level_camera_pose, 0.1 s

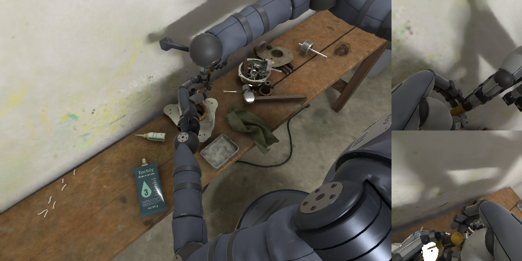R 16 592 573, -4 100 6, 29 -4 96, 33, tips 15 23 124, 24 70 125, 6 71 125, -10 41 64, -22 39 56. L 9 634 572, 67 7 74, 74 7 -67, 14, tips 15 -30 125, 24 -59 126, 6 -60 125, -10 -42 56, -22 -42 51. Base. Camera 783, -3 85 53, 100 3 0
R504648393496600506529496596033t500500500i500500500m500500500r500500500l500500500 L502659393567507574574507433014t500500500i500500500m500500500r500500500l500500500 B500500500

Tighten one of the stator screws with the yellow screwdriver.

R504648393496600505508495600034r500500501l501500502 L502659393567507574574507433000t501488497i499506498m500505498r499499499
